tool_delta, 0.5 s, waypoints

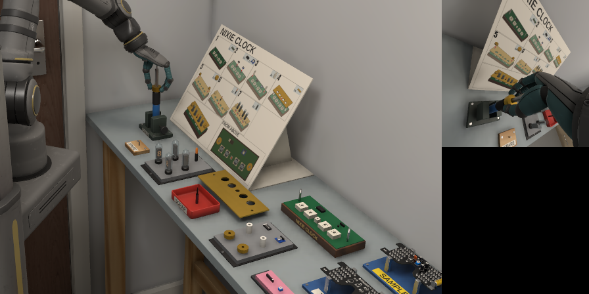R -125 724 1723, 0 100 0, 98 0 -21, 21, tips 13 22 105, 20 55 105, 4 55 105. Camera 1659, 3 46 89, 100 -6 0

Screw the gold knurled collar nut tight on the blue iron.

R499499500501500391509t499495499i500505500m501505500
